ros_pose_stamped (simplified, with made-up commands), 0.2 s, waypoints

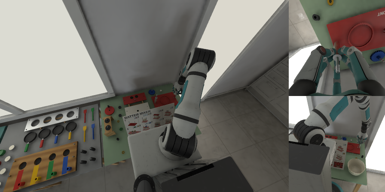R 523 -329 924, 0 1 -100, 94 35 0, 18, tips 0 -17 146, 16 -5 147, 10 14 146, -10 14 146, -14 -4 147. Base. Camera 11 164 1794, 54 -16 -83, -28 -96 0
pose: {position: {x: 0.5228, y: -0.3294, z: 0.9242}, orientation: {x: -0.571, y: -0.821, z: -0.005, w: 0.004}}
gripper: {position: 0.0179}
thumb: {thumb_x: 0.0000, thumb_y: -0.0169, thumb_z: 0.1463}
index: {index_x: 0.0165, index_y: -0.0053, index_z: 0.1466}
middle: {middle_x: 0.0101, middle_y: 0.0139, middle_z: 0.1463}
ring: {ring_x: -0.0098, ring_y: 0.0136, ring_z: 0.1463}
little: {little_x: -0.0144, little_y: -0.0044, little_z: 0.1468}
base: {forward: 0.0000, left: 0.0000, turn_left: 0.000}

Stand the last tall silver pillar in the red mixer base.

pose: {position: {x: 0.5228, y: -0.3298, z: 0.9097}, orientation: {x: -0.571, y: -0.821, z: -0.005, w: 0.002}}
gripper: {position: 0.0031}
thumb: {thumb_x: 0.0000, thumb_y: -0.0044, thumb_z: 0.1395}
index: {index_x: -0.0016, index_y: 0.0020, index_z: 0.1353}
middle: {middle_x: -0.0001, middle_y: -0.0028, middle_z: 0.1346}
ring: {ring_x: 0.0007, ring_y: -0.0003, ring_z: 0.1363}
little: {little_x: 0.0036, little_y: 0.0005, little_z: 0.1358}
base: {forward: -0.0001, left: 0.0000, turn_left: 0.000}
